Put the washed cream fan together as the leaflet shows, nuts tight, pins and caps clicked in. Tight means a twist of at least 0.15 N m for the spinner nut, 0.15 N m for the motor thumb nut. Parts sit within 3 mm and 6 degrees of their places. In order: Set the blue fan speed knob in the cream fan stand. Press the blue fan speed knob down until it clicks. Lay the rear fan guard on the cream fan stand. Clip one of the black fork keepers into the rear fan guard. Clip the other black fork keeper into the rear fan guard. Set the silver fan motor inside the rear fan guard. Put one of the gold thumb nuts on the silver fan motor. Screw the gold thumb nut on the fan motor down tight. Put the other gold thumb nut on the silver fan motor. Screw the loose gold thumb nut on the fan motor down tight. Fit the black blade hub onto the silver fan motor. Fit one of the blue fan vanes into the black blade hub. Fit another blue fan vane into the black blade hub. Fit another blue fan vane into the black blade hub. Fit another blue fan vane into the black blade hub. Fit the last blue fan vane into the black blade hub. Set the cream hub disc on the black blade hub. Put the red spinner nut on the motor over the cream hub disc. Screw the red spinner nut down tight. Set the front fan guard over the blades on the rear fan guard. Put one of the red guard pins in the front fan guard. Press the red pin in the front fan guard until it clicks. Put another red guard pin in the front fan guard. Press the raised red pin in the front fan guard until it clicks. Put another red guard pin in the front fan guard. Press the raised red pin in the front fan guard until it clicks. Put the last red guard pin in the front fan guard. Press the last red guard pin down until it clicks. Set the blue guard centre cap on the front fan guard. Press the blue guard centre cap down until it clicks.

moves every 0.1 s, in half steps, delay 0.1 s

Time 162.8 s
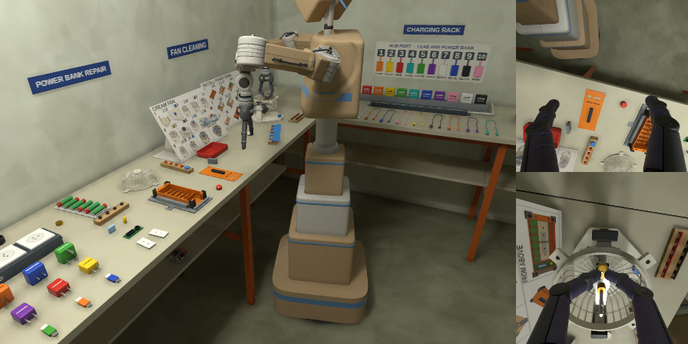C527 R505653809500600500588500452004t500491646i500511646e544567776 L482636589500600500481500402126t500575646i500426647e492545542

R504506498500624500500t500498501
R504506498500616500500i500499501e497504498
R504500498500576500500t500498501i500499501
R504492498500522500500t500498501i500499501
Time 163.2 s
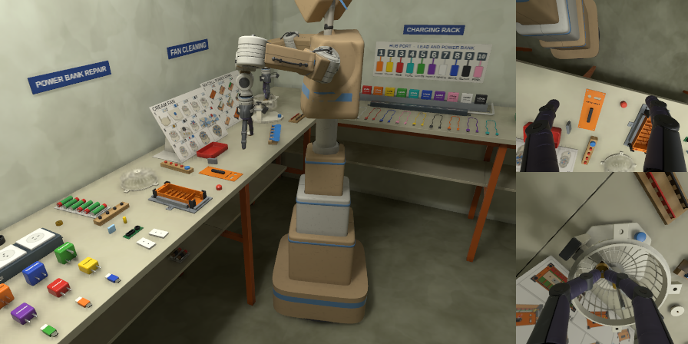C527 R505653809500600500522500402003t500490646i500510646e544567777 L482636589500600500481500402126t500575646i500426647e492545542

R503492499500460500500t500498501
R504494498500410500500
R503494495500386500500t500501499i500500499
R505494496500378500500
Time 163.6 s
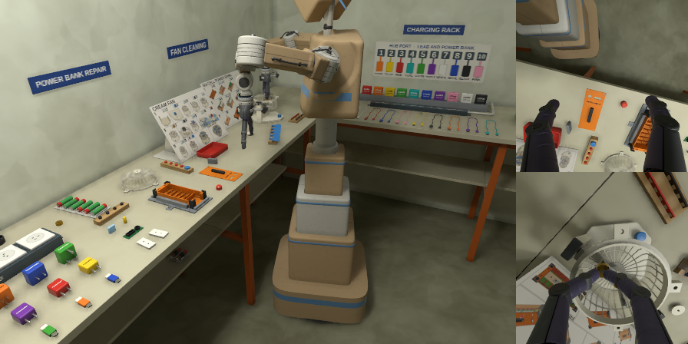C527 R505653810500600500540500408004t500488647i500509647e545566777 L482636590500600500481500402126t500575646i500426647e492545542

R502494497500380500500
R502496497500380500500
R502498497500380500500
R504496498502380501500e500498500
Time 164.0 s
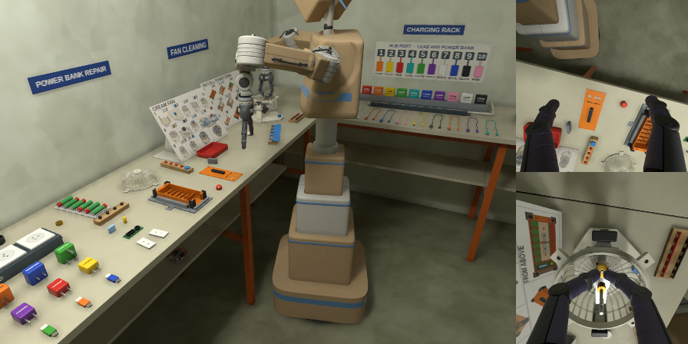C527 R505652810500600500596499471003t500490646i500509646e545563777 L482636590500600500481500402126t500575646i500426647e492545542

R505496496501378503500
R505498496499390502500e497508498
R502504497500426500500
R502510497500480500500
